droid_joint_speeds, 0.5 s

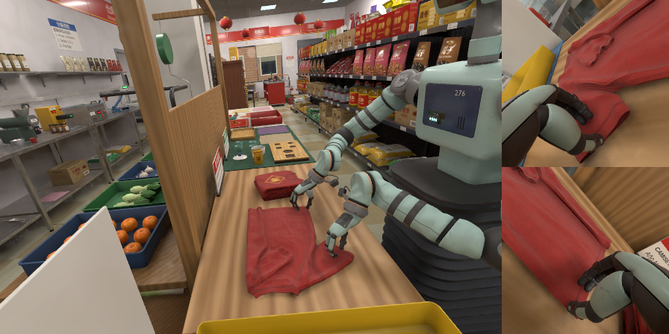R joints 40 32 -55 101 42 -94 97, 487 -105 836, 1 0 -100, 100 -6 1, 24, tips 12 21 104, 17 58 106, 3 58 105. L joints 28 22 -43 106 39 -124 122, 445 134 835, 0 0 -100, -86 -51 0, 24, tips 13 -21 104, 18 -58 105, 3 -58 105. Torso joints 298. Base. Camera 664 670 1333, 0 -93 -37, -99 4 -10

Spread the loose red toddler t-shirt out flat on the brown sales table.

[0.00, -0.01, -0.01, -0.03, -0.02, 0.03, -0.01, 0.70, 0.000, 0.000, 0.000, 0.000, 0.000, 0.000, 0.000, -0.001, 0.002, 0.01, 0.00, -0.02, -0.03, -0.02, 0.04, -0.01, 0.69, 0.000, 0.000, 0.000, 0.000, 0.000, 0.000, 0.000, 0.000, 0.000, 0.000, 0.000, 0.000, 0.000]
